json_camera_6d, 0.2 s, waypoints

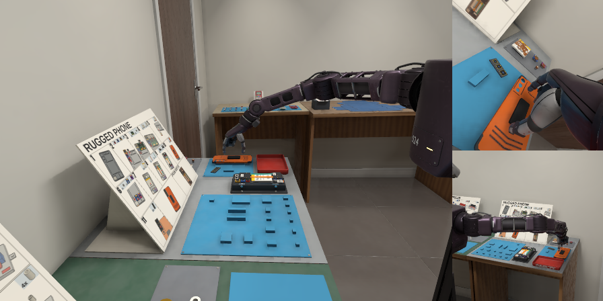R 32 2 1097, 3 95 32, -100 1 9, 43, tips 13 2 105, 13 79 105, 5 37 63, -8 34 56, -18 33 50. Base. Camera 411, -4 -95 -32
{"arm": {"position": [0.032, 0.002, 1.097], "rotation": [-0.082, 0.323, -0.943, -0.996, 0.006, 0.088], "gripper": 0.043, "thumb": [0.013, 0.002, 0.105], "index": [0.013, 0.079, 0.105], "middle": [0.005, 0.037, 0.063], "ring": [-0.008, 0.034, 0.056], "little": [-0.018, 0.033, 0.050]}, "base": [0.000, 0.000, 0.000]}

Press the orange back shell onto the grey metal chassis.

{"arm": {"position": [0.030, 0.009, 1.114], "rotation": [-0.083, 0.323, -0.943, -0.996, 0.006, 0.090], "gripper": 0.038, "thumb": [0.013, 0.008, 0.105], "index": [0.013, 0.074, 0.106], "middle": [0.005, 0.037, 0.062], "ring": [-0.008, 0.034, 0.054], "little": [-0.018, 0.033, 0.049]}, "base": [0.000, 0.000, 0.000]}
